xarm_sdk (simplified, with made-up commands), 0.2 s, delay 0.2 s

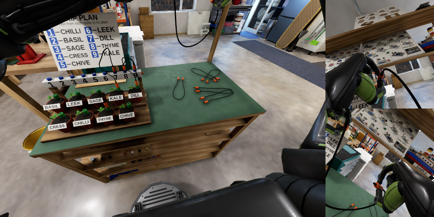R 527 -268 462, 52 10 -85, 84 10 53, 2, tips 16 33 107, 22 54 108, 6 45 62, -10 43 56, -22 42 51. L 595 -85 525, 82 -38 -42, -50 -13 -86, 2, tips 18 -34 107, 18 -57 108, 7 -45 63, -10 -43 56, -22 -42 51. Base. Camera 100 -18 493, 65 -14 -74, -21 -98 0
right.set_servo_cartesian([527.5, -267.9, 462.4, 147.9, -2.2, 97.9])
right.set_gripper_position(16)
right.move_thumb(16.1, 32.7, 106.9)
right.move_index(22.1, 54.3, 108.5)
right.move_middle(6.3, 44.7, 62.3)
right.move_ring(-10.0, 42.9, 55.8)
right.move_little(-21.8, 41.6, 50.6)
left.set_servo_cartesian([594.8, -85.1, 525.4, -116.1, -17.1, -106.6])
left.set_gripper_position(15)
left.move_thumb(17.5, -34.2, 106.5)
left.move_index(18.4, -57.2, 108.4)
left.move_middle(6.6, -44.6, 63.1)
left.move_ring(-10.4, -42.6, 56.1)
left.move_little(-22.0, -42.2, 50.9)
base.move(0.0, 0.0, 0.0)

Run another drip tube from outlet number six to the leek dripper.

right.set_servo_cartesian([532.3, -259.4, 387.8, 164.2, -1.0, 95.7])
right.set_gripper_position(2)
right.move_thumb(16.1, 35.1, 105.0)
right.move_index(20.3, 45.8, 102.0)
right.move_middle(6.3, 44.5, 63.0)
right.move_ring(-10.1, 43.1, 55.7)
right.move_little(-21.3, 41.4, 50.8)
left.set_servo_cartesian([603.6, -93.9, 600.2, -102.7, -8.2, -107.2])
left.set_gripper_position(0)
left.move_thumb(18.8, -47.1, 99.5)
left.move_index(21.3, -44.3, 100.3)
left.move_middle(6.7, -44.7, 63.1)
left.move_ring(-10.6, -42.9, 55.9)
left.move_little(-21.6, -42.0, 50.4)
